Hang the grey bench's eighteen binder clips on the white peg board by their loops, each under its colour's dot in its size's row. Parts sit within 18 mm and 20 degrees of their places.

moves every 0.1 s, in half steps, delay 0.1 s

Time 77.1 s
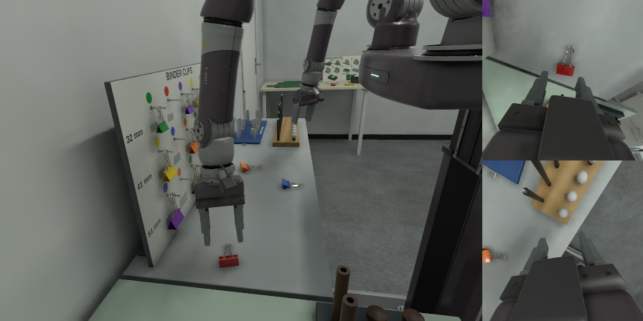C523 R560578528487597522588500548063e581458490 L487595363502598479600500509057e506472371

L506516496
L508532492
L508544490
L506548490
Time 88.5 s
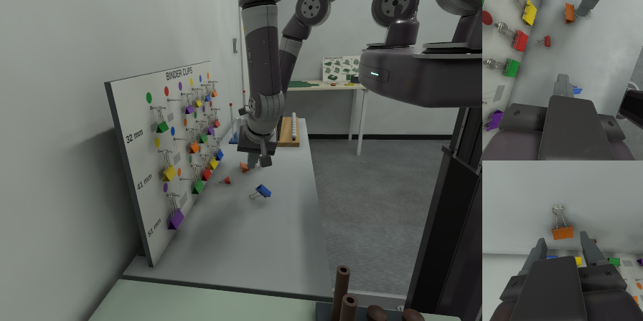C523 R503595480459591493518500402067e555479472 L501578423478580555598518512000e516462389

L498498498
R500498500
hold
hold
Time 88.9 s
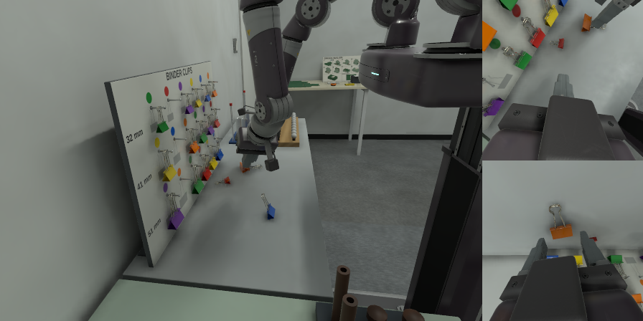C523 R503595480458591492518500402067e555480472 L500578422473578557596519519000e516463389

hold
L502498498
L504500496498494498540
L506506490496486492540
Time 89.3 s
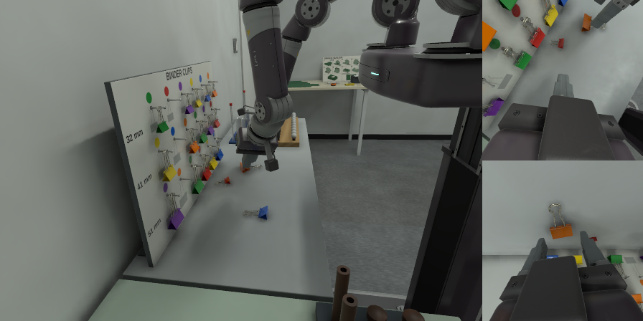C523 R503595480458591492518500402067e555480472 L500578422473578556596519519000e516463389

L510516482492472484540
L517526472489454476524
L523532462485440472500
L527536459483434470500
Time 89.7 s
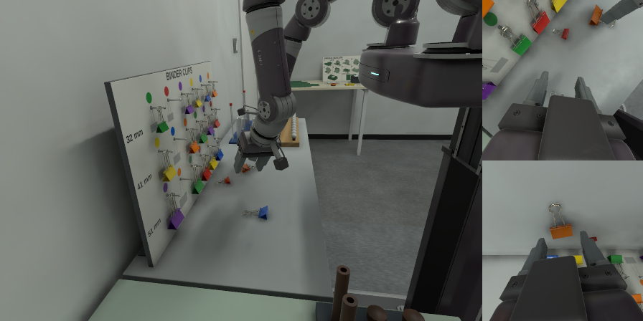C523 R503595480458591492518500402067e555480472 L503583417471587540587506548057e518463394

L529536457483430470500
L529536457485426472500
L529534459487426476500
L529532463488430478500
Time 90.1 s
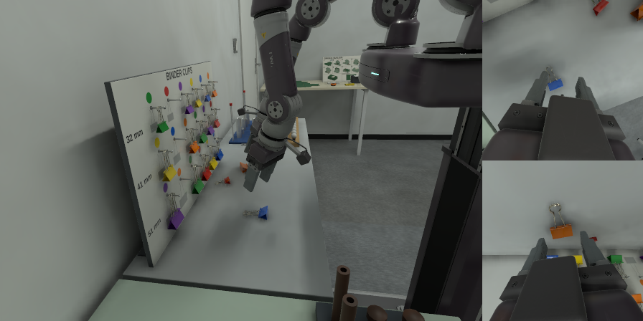C523 R503595480458591492518500402067e555480472 L509591408476596516551499586057e521466400

L525526469490440480500
L516518478494458486500
L510510486496476492500
hold
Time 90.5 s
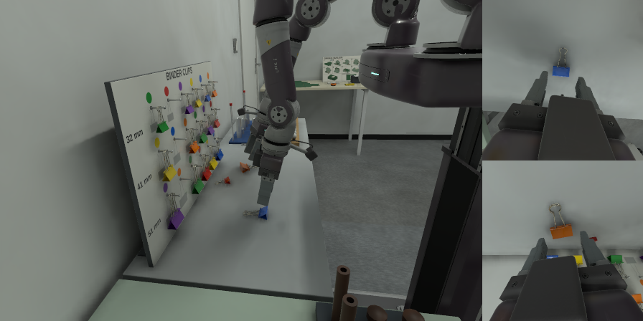C523 R503595480458591492518500402067e555480472 L512595403483598504521500598057e521469402

hold
hold
hold
hold
L500516498
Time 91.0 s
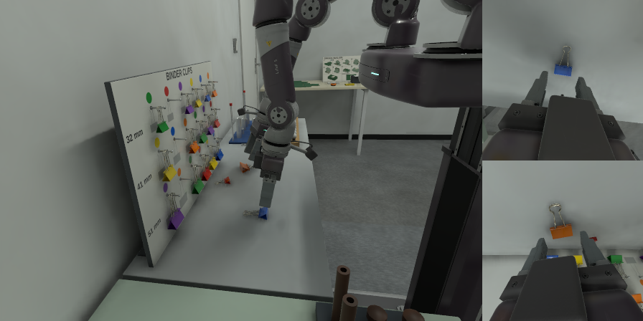C523 R503595480458591492518500402067e555480472 L512596403483599503520500598057e521469402

L498534500
L496544500
L494546502
L496538500
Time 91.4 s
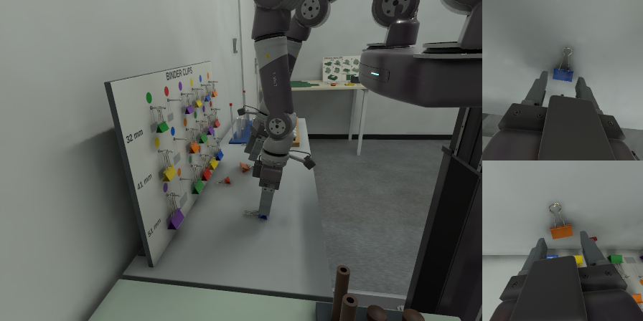C523 R503595480458591492518500402067e555480472 L511606403484599503520500598057e520478402

L498522500500498502460
L500508498502498502460
L502500498502500500460
hold
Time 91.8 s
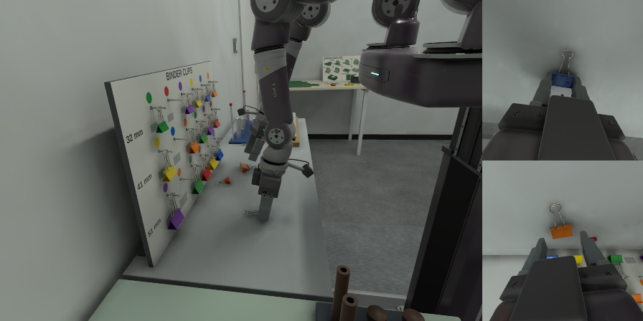C523 R503595480458590492518500402067e555480472 L511607403483598504519500598041e520481402

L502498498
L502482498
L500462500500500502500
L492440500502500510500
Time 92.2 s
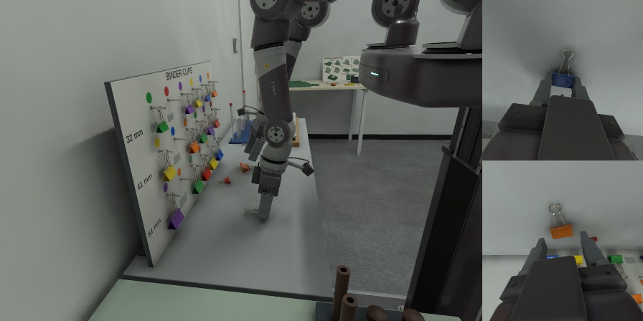C523 R503595480458591492518500402067e555480472 L511604403483598504519500598041e520477402

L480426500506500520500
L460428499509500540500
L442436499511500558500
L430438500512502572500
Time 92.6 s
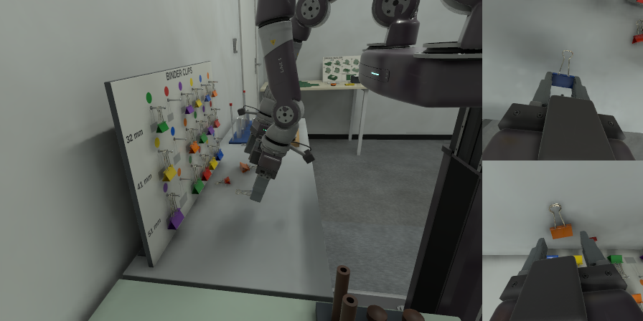C523 R503595480458591492518500402067e555480472 L501588404452587511520499598041e523468402

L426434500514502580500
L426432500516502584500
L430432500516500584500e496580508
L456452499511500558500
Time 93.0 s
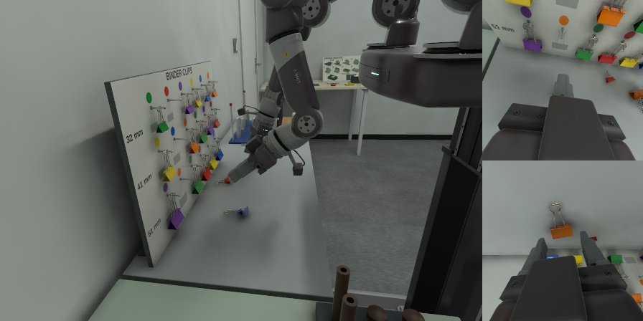C523 R503595480458590492518500402067e555480472 L486575404413546519521500598000e523479403

L486480498
hold
L502498498500500500540
L506504498498500492540
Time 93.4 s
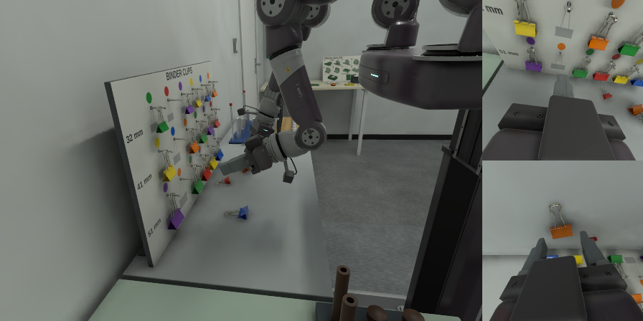C523 R503595480458591492518500402067e555480472 L485573404411542519522500598012e523482403

L508512498494498482540
L514530498487498464517
L526546499481496444500
L534554497481494432500
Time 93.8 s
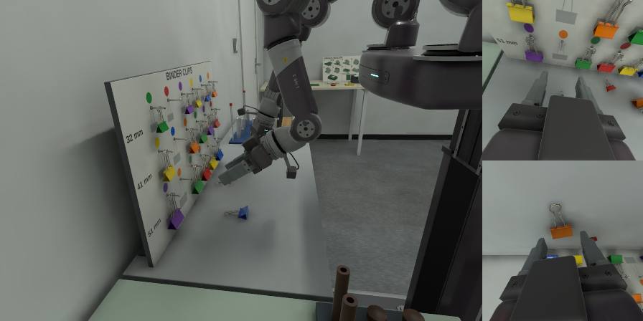C523 R503595480458591492518500402067e555480472 L488580404425564513520504598057e523474404

L540556499486494428500
L542554499490496430500
L540550501493496434500
L532538501497496446500
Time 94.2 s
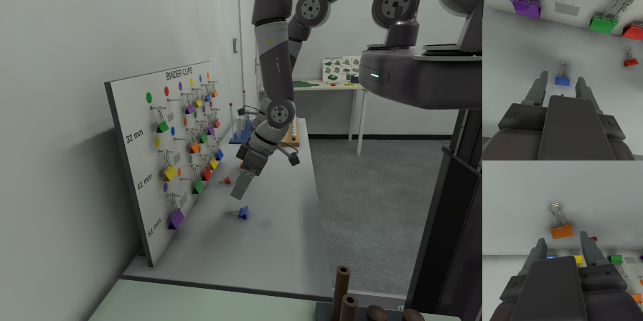C523 R503595480458591492518500402067e555480472 L497593404469595503518502598057e520468400

L524526501499498460500
L514512498500500478500
L508504498500500490500
hold
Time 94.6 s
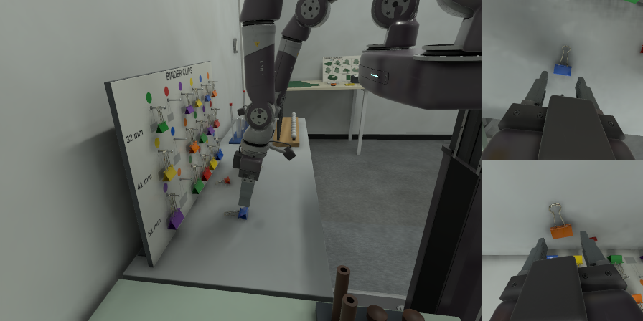C523 R503595480458591492518500402067e555480472 L499595404483599503517500598057e518469398

hold
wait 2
L500502498
L498516498
L496532498
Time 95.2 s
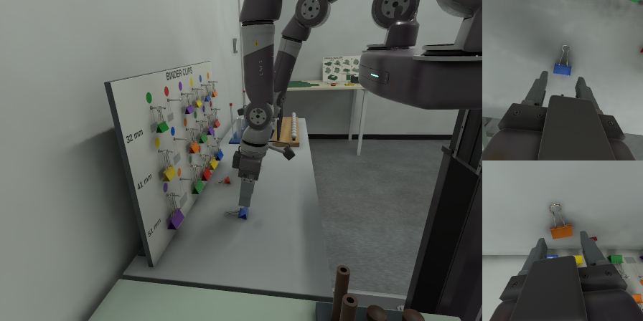C523 R503595480458591492518500402067e555480472 L499596404483598503517500598057e517471398

L494544498
L492548500
L494536500
L498522500500500502460
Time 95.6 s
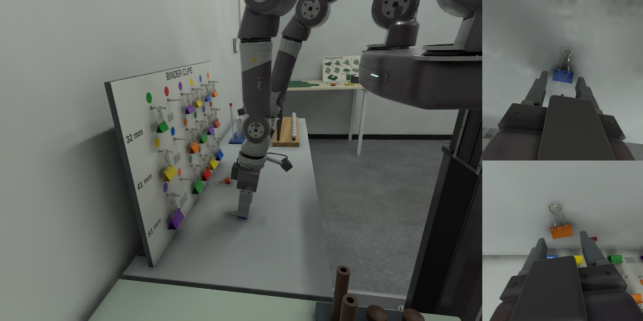C523 R503595480458591492518500402067e555480472 L497606404483599503517500598057e516480398

L500508498500500502460
L502502500502500500460
L502498498502500500490
L502496498500500500490
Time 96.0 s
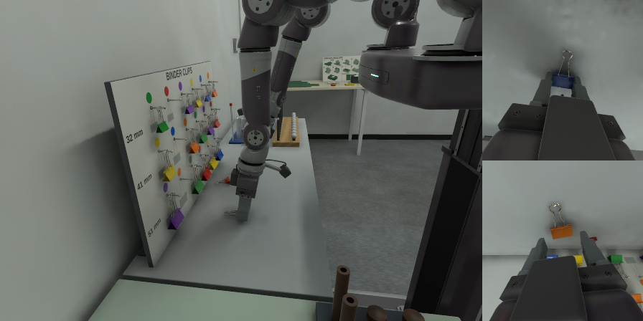C523 R503595480458590492518500402067e555480472 L497608405483598503517500598041e516482398

L500480500500500500490
L500462500500500502500
L498442498500500508500
L492428496502500516500
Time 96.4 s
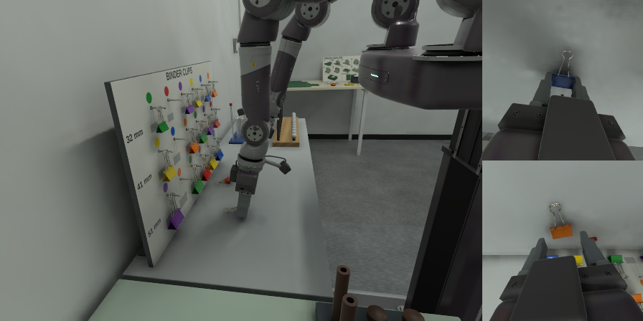C523 R503595480458591492518500402067e555480472 L497602405481598503517500598041e517474398

L482434496501500532500
L472444495503500548500
L464448495505500560500
L462448497507502564500
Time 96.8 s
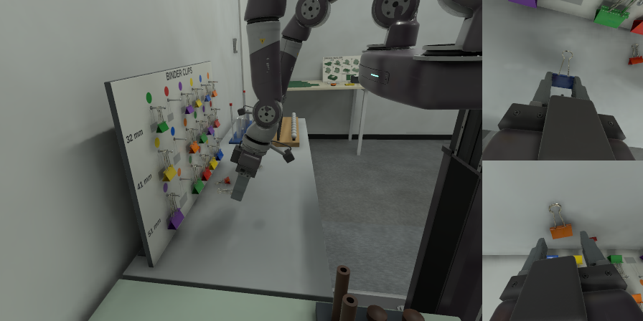C523 R503595480458591492518500402067e555480472 L491588404451587506517503598041e521468400

L462448497509502568500
L466446497511502568500
L468444497512504570500
L466442499514506570500
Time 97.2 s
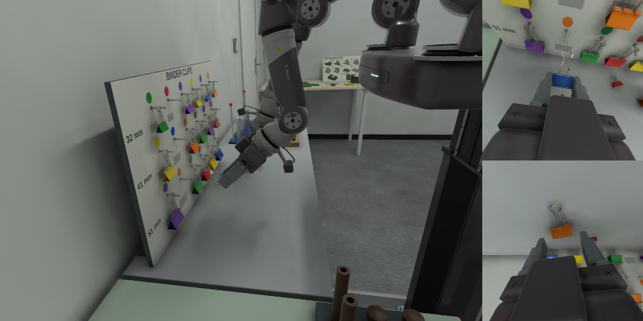C523 R503595480458591492518500402067e555480472 L484578404420559512517504598041e523477403

L464442497516504570500
L462446497517504566500
L464458499515502554500
L466470501511502540500
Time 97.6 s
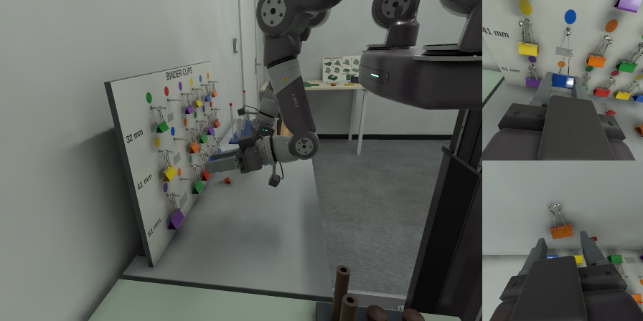C523 R503595480458591492518500402067e555480472 L476567404403514519520501598041e522492400

L474484501506500522500
L484496500502500508500
Re496500500 L492498500e490504500
hold
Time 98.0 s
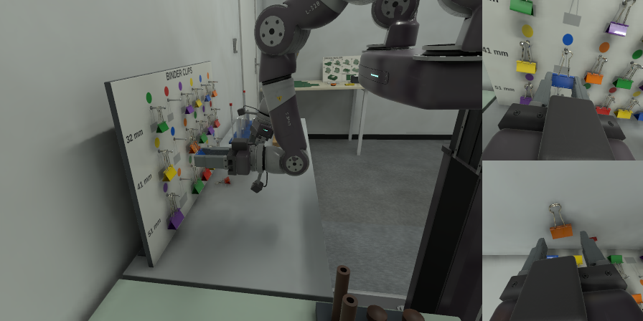C523 R503595480458591492518500402067e555480472 L470564405402500520520500598041e521496398

L502498498
hold
hold
hold
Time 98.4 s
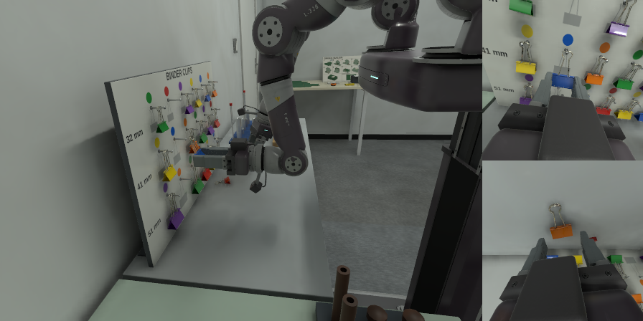C523 R503595480458591492518500402067e555480472 L470564405402500520520500598041e520496398

L496498498
R500500498 L492498498
R492512498500498500500 L486496500
R482526500 L482496502
R476538497500498500500 L480498504
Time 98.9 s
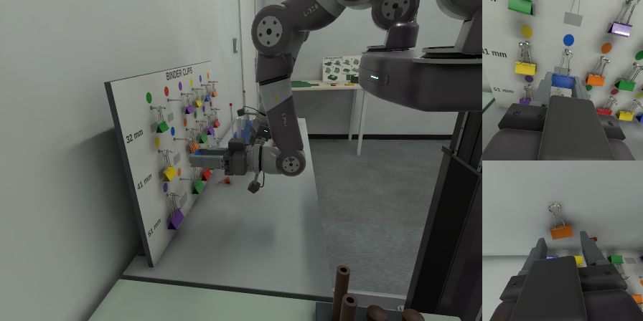C523 R502597480458591492519500402067e553483472 L468564405402500520520500598041e519495397

R476542497 L482500502
R484532498 L486502502
R492518498502500502460 L490504502500500500512
R498506498502500502460
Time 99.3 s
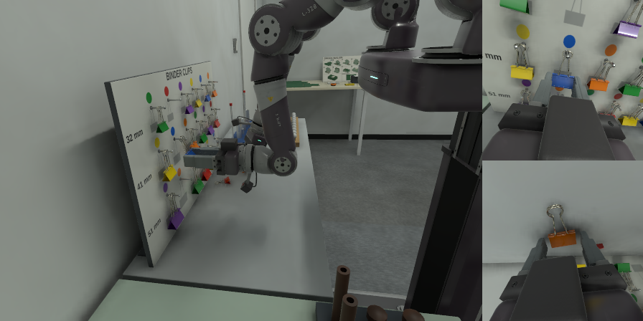C523 R497605479459591492519500402067e550490472 L464564406402500520520500598041e519496396

R502502498500500500460
R500498498500500500490 L502498498
R500498498500500500490 L504498498
R500498498500500500490 L516498496
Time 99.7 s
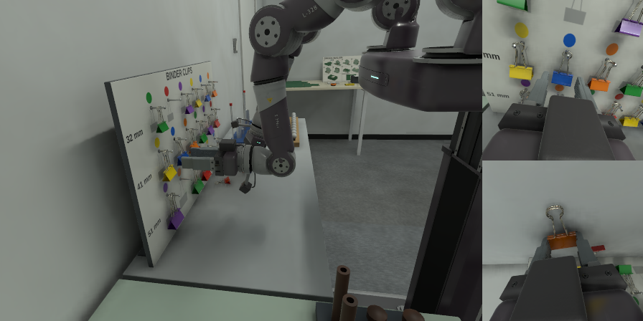C523 R497606479458591492519500402050e549491472 L464564406402500520520500598053e519496396

L534496493500502498500
L550498485498502488500
R502496500 L559502477495500474500
R502480500 L551512469487494450500
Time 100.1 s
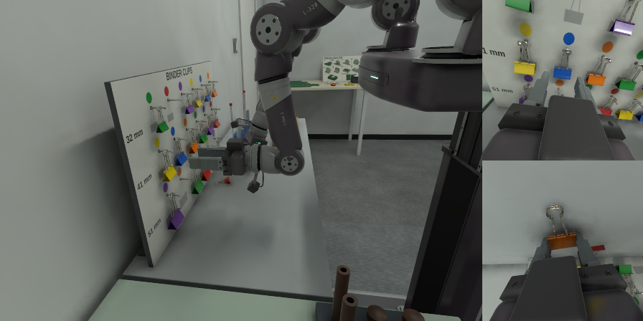C523 R497606479458591492519500402050e549490472 L471564404402507521521500598053e520491398

R502462498502498500500 L539518463482488430500
R500446488506490500500 L537522459482486420500
R499442476512480498500 L539522455484486420500
R495458460524462495500 L539520455486488424500
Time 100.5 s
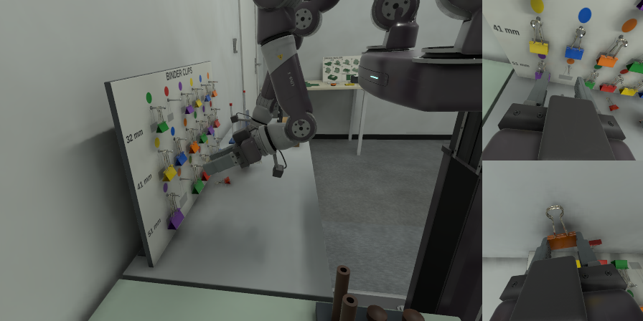C523 R496597478459591493524503403050e550481470 L480569397417554510514504599053e520466395

R489480444536446493500 L541518455490490428500
R485496434542438495500 L539514457493490434500
R483500432544436495500 L539510459495490442500
R483500432546434497500 L539508461497492450500
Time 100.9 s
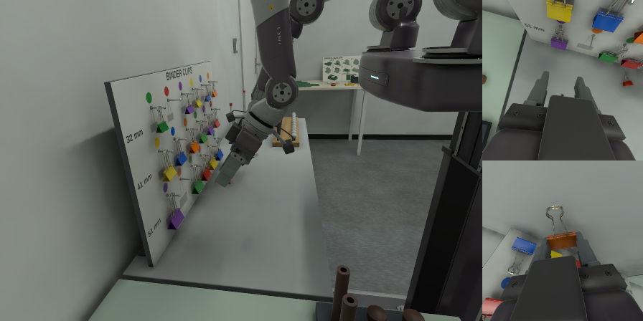C523 R494594466464593502559525423050e547478457 L488572388452588500508505600053e519451386

R483498432548434497500 L537506463501494460500
R484498430548436499500 L533506463501494468500
R482498430546436501500 L531506463501494476500
R480498430546436503500 L531506463498494482500
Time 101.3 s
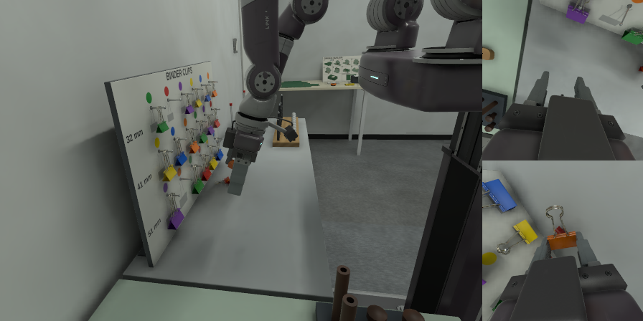C523 R490594451461590518586543472050e544480442 L495574380477597498505504600053e517449378

R478498429548436505500 L531504461498496488500
R478496429548438505500 L529504463498496494500
R478496429548438507500 L529506463498496496500
R478496427548438507500 L527506463496496500500
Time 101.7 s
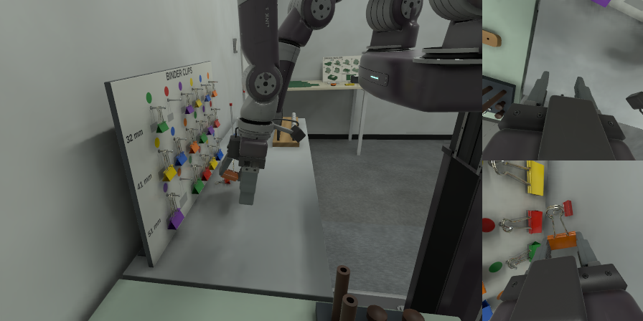C523 R485594436448581528585544530050e544485428 L501575372485599496502504600053e515449372

R478496425548440509500 L525504463e489506476
R480496426548440509500 L527504463498496504500e487508472
R478496423548438509500 L525504463500496506500
R474498427548440509500 L525506465502496508500
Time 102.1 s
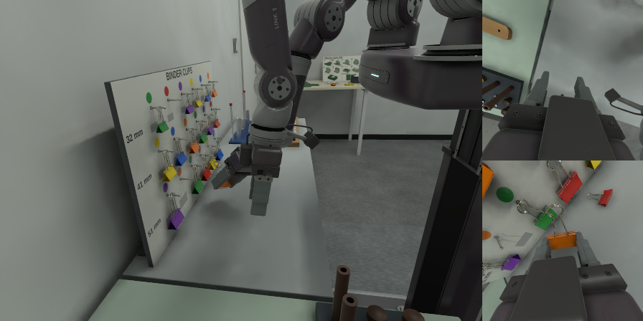C523 R480593420431567528558528577050e547493417 L506577363483598495499505600053e513450366

R467498431544444511500 L525504467504496510500
R465500447536454511500 L523504468504494510500
R467500465524468509500 L521502470504494508500
R472500485512484504500 L516502478504496506500
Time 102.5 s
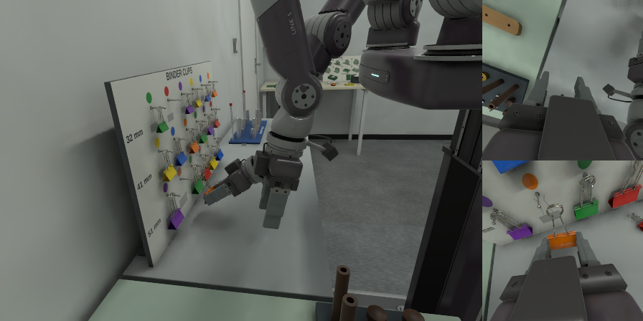C523 R473594406418554518524503597050e547501413 L511578356477597497496502600053e513453357

R482500500 L510500488504498506500
R492500504 L508498496
L504498500
R502498504500500500500
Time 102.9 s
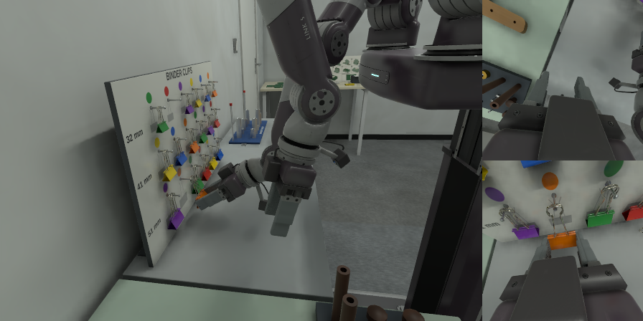C523 R469594405417553516519500598050e547503414 L512578353474597499494499600053e513454353

hold
hold
hold
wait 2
R504498504 L502498504
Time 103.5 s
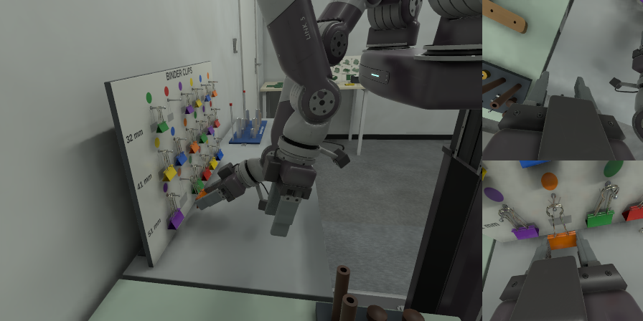C523 R469594405417553516519500598050e546503414 L512578353474597499494500600053e513454353

hold
hold
hold
R496498502
R492498502
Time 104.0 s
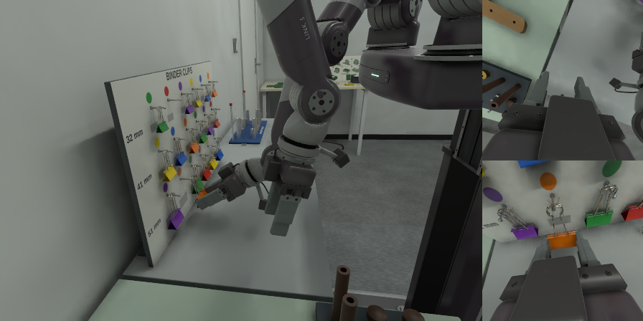C523 R469594406417553516519500598050e546503414 L512578354474597499494500600053e513455354

R488498504
R484500506
R482498506
R482498504
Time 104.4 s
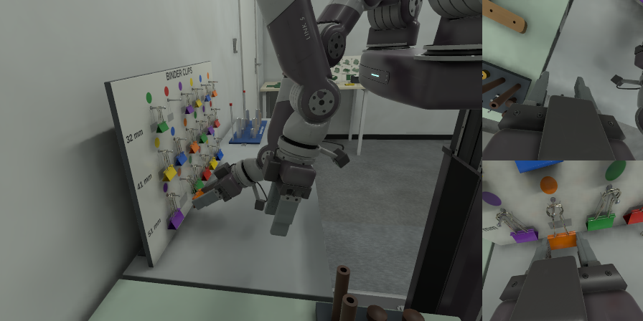C523 R466594406417553516520500598050e545504415 L512578354474597499494500600053e513454354

R486502504
R490506504500500500513
R496504504
R500500502
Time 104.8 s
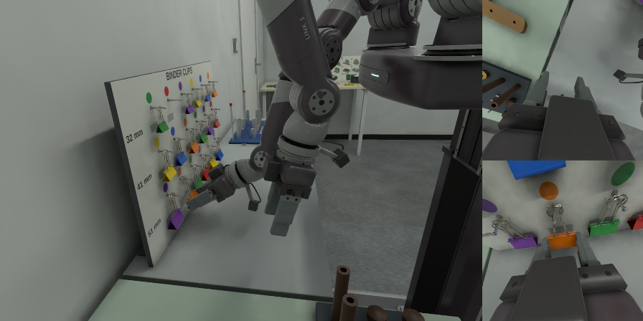C523 R462595407417553517520500598063e544506416 L512578354474597499494500600053e513454354

hold
R506498500
R518496498500498500500
R534494497500496500500
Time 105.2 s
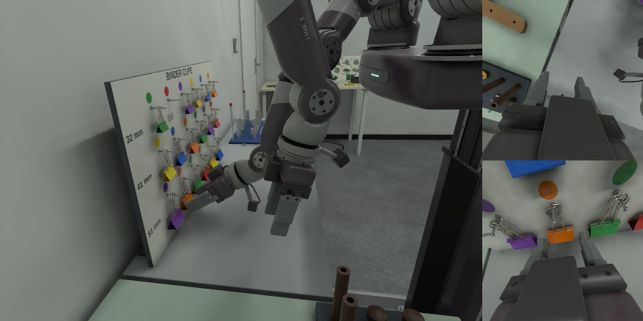C523 R463595407417553516519500598063e544506416 L512578354474597499494500600053e513455354

R550494507502498492500
R560494523504498482485
R549496553501494466500
R536502583497488454500e475424567 Le502500500
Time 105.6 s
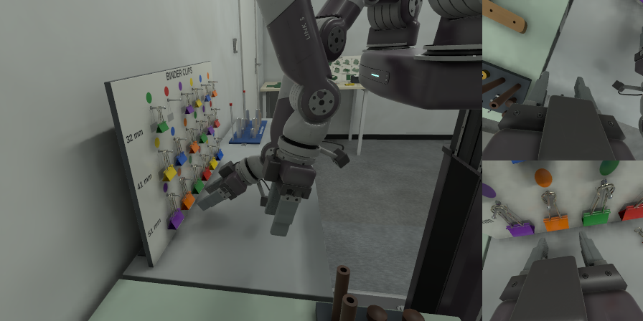C523 R473595409422560515516497599048e545495418 L512578354474597499494500600053e513455354

R530504603491484444500
R530502609489480440500
R530500609489478442500
R530498611489476446500
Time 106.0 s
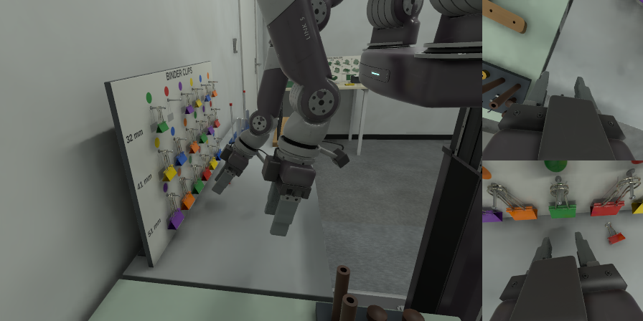C523 R480595433454589500500500600048e538482438 L512578354474597499494500600053e513455354

R530496609495476454500
R526494601503478462500
R520494578509484474500
R513496554510488486500 L502498500
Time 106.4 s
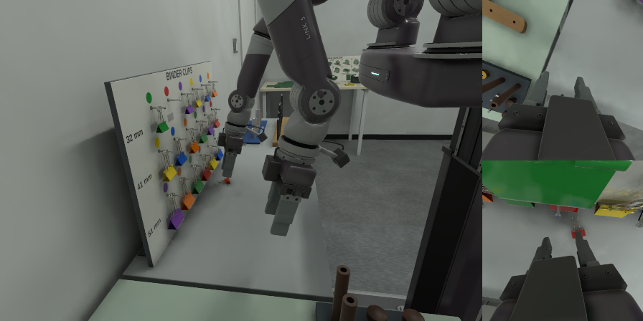C523 R484595451479597494486503599048e532478454 L512578354474597499494500600053e513454354

R507498526
hold
hold
hold
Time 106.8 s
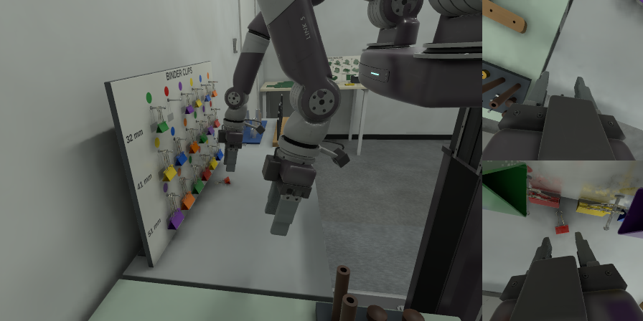C523 R485595456482598497482500598048e531478455 L512578354474597499494500600053e513454354

hold
hold
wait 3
R498516498
R496534496500498500500
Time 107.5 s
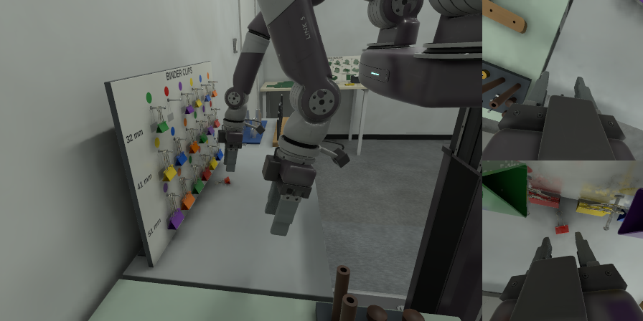C523 R485595456482598497482500598048e531479455 L512578354474597499494500600053e513454354

R494546498
R494548498
R496536500500500500500
R498522500500500500460
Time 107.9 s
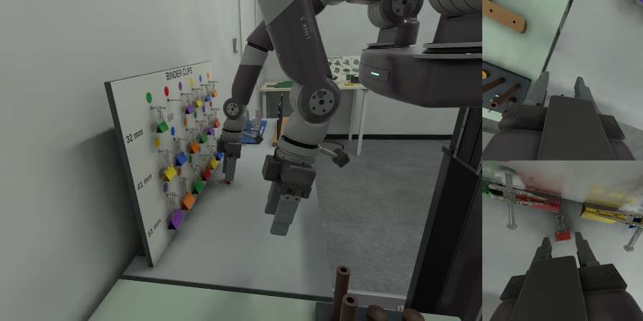C523 R483605455483599497481500598048e530489455 L512578354474597499494500600053e513454354

R498508500500500502460
R500502500500500502460
hold
R502496500
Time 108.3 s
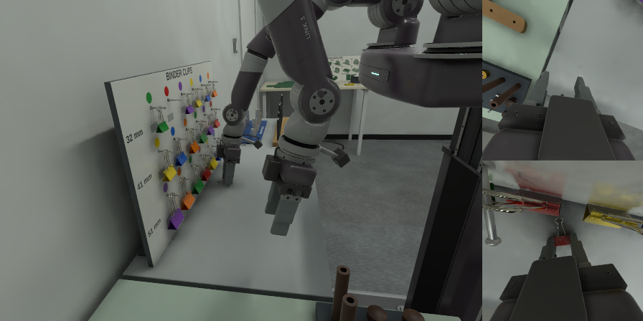C523 R483607455483598497481500598031e530491455 L512578354474597499494500600053e513454354

R502482500
R502460498
R502434488496504502500
R501416474492510506500
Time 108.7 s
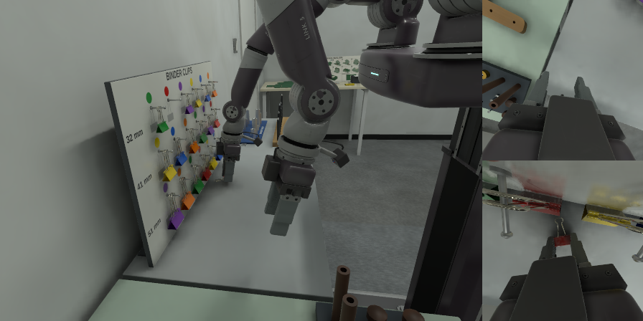C523 R483602455482598497482500598031e530483454 L512578354474597499494500600053e513454354

R495410452492518518500
R489410432495524532500
R488410422503524546500
R486408418511524558500e572454424
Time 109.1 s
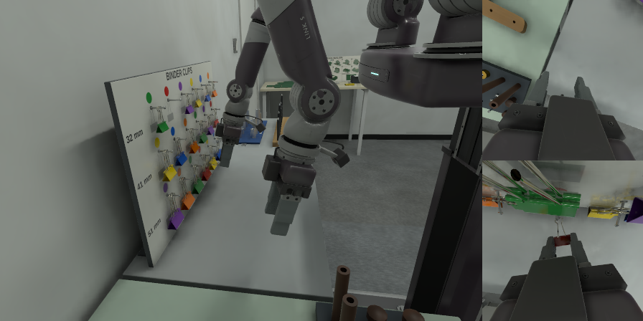C523 R481583444465593497495502600031e538466445 L512578354474597499494500600053e513454354

R486404418513520568500e574474418
R484400418514516576500e564490419
R482396418512512580500e548508419
R484394416510508582500
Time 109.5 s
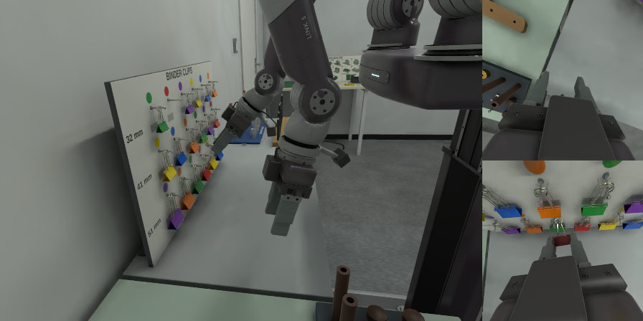C523 R477562426425565512511494599032e551463428 L512578354474597499494500600053e513454354

R482396416506506582500
R480402422504504578500
R479422438503502562500
R477444457501500546500
